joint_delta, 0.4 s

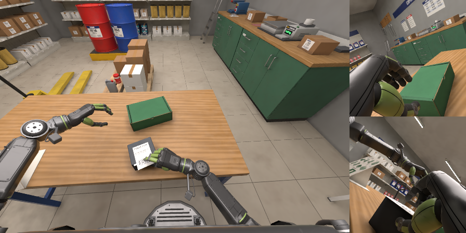R joints -5 12 -32 102 106 -42 -96, 315 108 879, 22 84 -49, 12 48 87, 21, tips 15 21 124, 15 72 126, 6 44 75, -10 40 66, -21 39 59. L joints 1 54 5 100 112 -47 -44, 484 311 985, 34 -54 -77, -69 41 -59, 37, tips 15 -21 124, 21 -74 125, 4 -73 125, -13 -74 122, -27 -75 109. Torso joints 450. Base. Head -1 48. Camera 100 1 1418, 67 -1 -74, -2 -100 0

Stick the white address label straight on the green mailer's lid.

R500500500500500500501491t500505500i500493500m501500500r500500501l500500500 L500500500500500500500501t501501500i500500500m500499501r500500500l500500500 B500500500
